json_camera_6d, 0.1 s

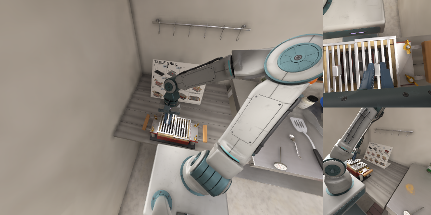R 34 80 619, -9 83 55, -98 -18 12, 12. Base. Camera 719, 0 -57 -82
{"arm": {"position": [0.034, 0.080, 0.619], "rotation": [-0.195, 0.531, -0.825, -0.977, -0.179, 0.116], "gripper": 0.012}, "base": [0.000, 0.000, 0.000]}

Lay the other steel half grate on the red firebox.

{"arm": {"position": [0.034, 0.081, 0.621], "rotation": [-0.197, 0.530, -0.825, -0.977, -0.181, 0.117], "gripper": 0.000}, "base": [0.000, 0.000, 0.000]}
